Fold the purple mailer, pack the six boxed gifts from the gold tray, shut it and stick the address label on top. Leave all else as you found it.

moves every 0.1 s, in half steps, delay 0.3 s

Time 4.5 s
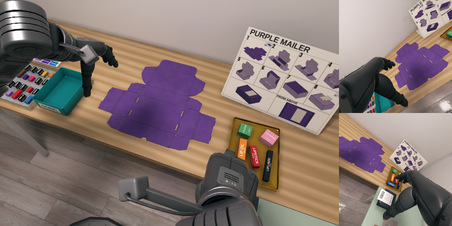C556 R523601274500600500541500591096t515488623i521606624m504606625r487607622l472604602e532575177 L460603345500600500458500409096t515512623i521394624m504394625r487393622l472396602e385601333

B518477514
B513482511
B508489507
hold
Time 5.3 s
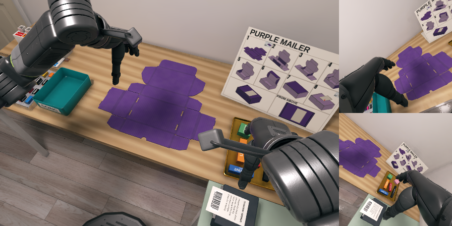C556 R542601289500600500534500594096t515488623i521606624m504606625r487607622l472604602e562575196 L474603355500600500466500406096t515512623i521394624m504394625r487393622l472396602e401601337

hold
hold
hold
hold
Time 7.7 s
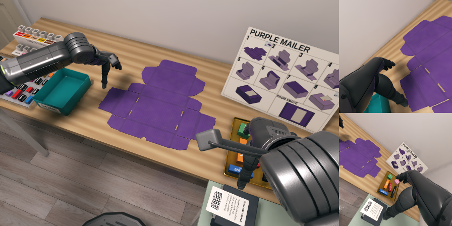C556 R541601289500600500534500594096t515488623i521606624m504606625r487607622l472604602e561576196 L447658398498600494465494406096t515512623i521394624m504394625r487393622l472396602e371611337

R509498506502502502500
R521498512507504503500
R532502518509506504500
R544506525511508506500
R554512532514512507500e506562521
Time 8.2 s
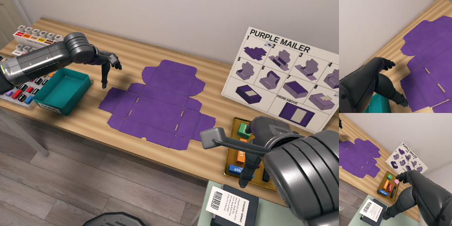C556 R543601290499600501535499594096t515488623i521606624m504606625r487607622l472604602e562576196 L447658398498600494465494406096t515512623i521394624m504394625r487393622l472396602e371611337

R559520537514512507500e506576527
R564532544512512508500e503584536
R564544550510512510500e499584545
R559558559508512509500e494590559
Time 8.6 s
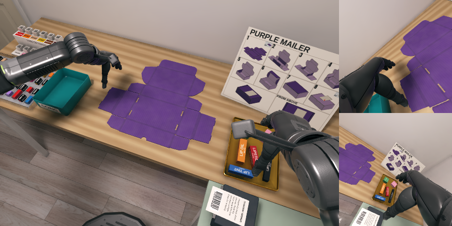C556 R554603296494599510542493591096t515488623i521606624m504606625r487607622l472604602e563587198 L447657398498600494465494406096t515512623i521394624m504394625r487393622l472396602e371611337

R549572567504512507500e488590570
R534580575502508508500e482586579
R517586582497504507500e475578587
R499592590495502503500e467572595
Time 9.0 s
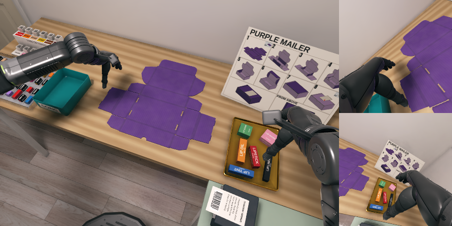C556 R567614308488598517550491586096t515488623i521606624m504606625r487607622l472604602e563606208 L447658398497600494465494406096t515512623i521394624m504394625r487393622l472396602e371611337

R479590594492498500500e460562600
R461586596489494498500e454552602
R446576595489492494500e452538600
R435564591488490492500e448528595
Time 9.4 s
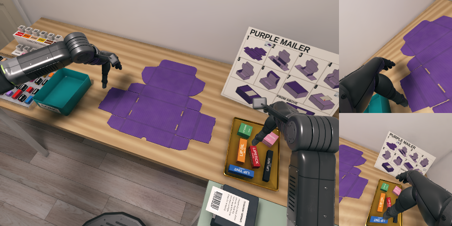C556 R569634327483597515552496585096t515488623i521606624m504606625r487607622l472604602e557622227 L447657398497600494465494406096t515512623i521394624m504394625r487393622l472396602e371611337

R430554584488488490500e447520589
R428542576489486488500e449512580
R430530566491486488500e452506571
R438520554494488489500e457502560
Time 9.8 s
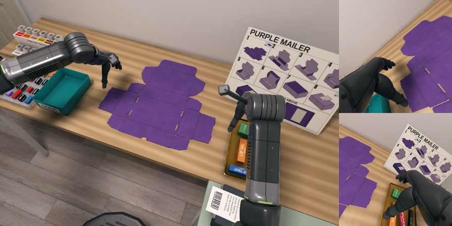C556 R558650347486599504546503589096t515488623i521606624m504606625r487607622l472604602e547631248 L447658398497600494465494406096t515512623i521394624m504394625r487393622l472396602e371611337

R447514542494490489500e463498549
R460508531496492491500
R472502520497494495500
R486500509
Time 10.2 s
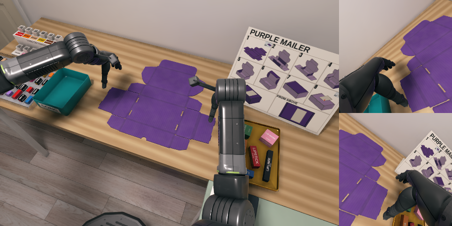C556 R544657360494600496537506593096t515488623i521606624m504606625r487607622l472604602e536633264 L447658398498600494465494406096t515512623i521394624m504394625r487393622l472396602e371611337

hold
hold
hold
hold
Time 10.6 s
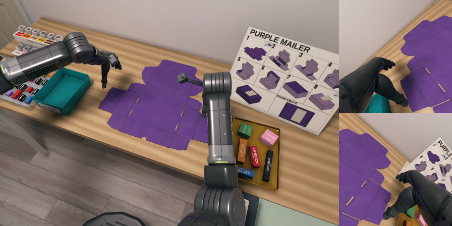C556 R539658364498600494534507594096t515488623i521606624m504606625r487607622l472604602e532632269 L446658398498600494465494406096t515512623i521394624m504394625r487393622l472396602e371611337

hold
R499494496
hold
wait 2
R500534498 L500534498
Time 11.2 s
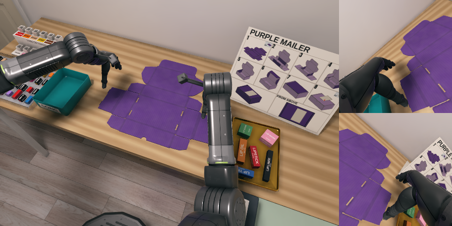C556 R539658364497600494534507594096t515488623i521606624m504606625r487607622l472604602e532632269 L447658398498600494465494406096t515512623i521394624m504394625r487393622l472396602e371611337

R500570498 L500570498
R497586496 L500586498
R498574498 L500574498
R498548498 L499548496
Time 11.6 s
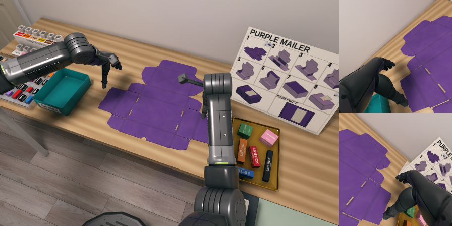C556 R539660364498600494534506594096t515488623i521606624m504606625r487607622l472604602e532633268 L447660398498600494465494406096t515512623i521394624m504394625r487393622l472396602e371612336

hold
L498498498
hold
hold
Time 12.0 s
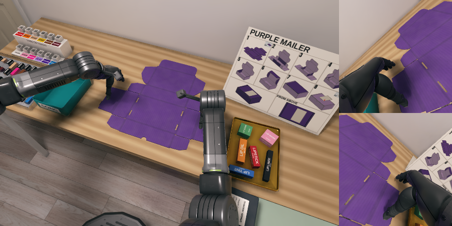C556 R539676364497600494534507594096t515488623i521606624m504606625r487607622l472604602e529638266 L447676398497600494465493406096t515512623i521394624m504394625r487393622l472396602e373619334

R500498498
L500496498
hold
hold
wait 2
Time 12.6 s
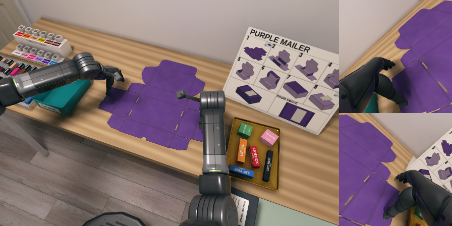C556 R539676364497600494534507594096t515488623i521606624m504606625r487607622l472604602e529638266 L446676398498600494465494406096t515512623i521394624m504394625r487393622l472396602e373619334

Re514488499
Re526480497
hold
hold
hold
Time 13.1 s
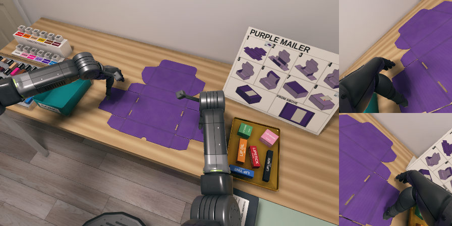C556 R539676364498600494534507594096t515488623i521606624m504606625r487607622l472604602e530637266 L446676398498600494465494406096t515512623i521394624m504394625r487393622l472396602e373619334

R498502498 L498502498
R500528498 L500526498
R500550498 L502550498
R495546495e493510495 L503548493
R491528494e496506493 L501528487
